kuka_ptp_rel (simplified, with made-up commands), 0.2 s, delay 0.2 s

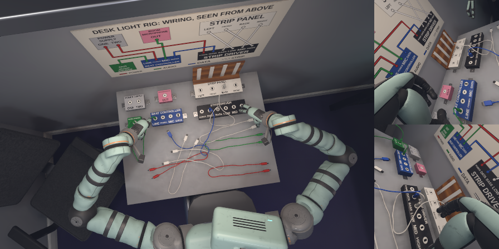R joints 70 69 -33 120 104 -93 56, 512 -165 177, 0 0 -100, 82 57 0, 81, tips 13 -10 103, 18 89 104, 3 90 105. L joints 74 85 -29 111 125 -93 40, 511 265 254, -1 0 -100, -82 57 1, 11, tips 14 -23 91, 14 -57 91, 5 -36 62. Torso joints 162. Base. Camera 357 111 1150, 17 -1 -99, -15 -99 -2

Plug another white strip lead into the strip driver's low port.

R: PTP_REL {A1 0.37, A2 -0.27, A3 -0.30, A4 -0.07, A5 -0.07, A6 -0.26, A7 0.32}
L: PTP_REL {A1 -0.42, A2 0.20, A3 0.22, A4 -0.15, A5 0.08, A6 0.26, A7 -0.48}
L: GRIP(11.0)
SET_base({forward 0.4, left 3.4, turn_left 0.00})
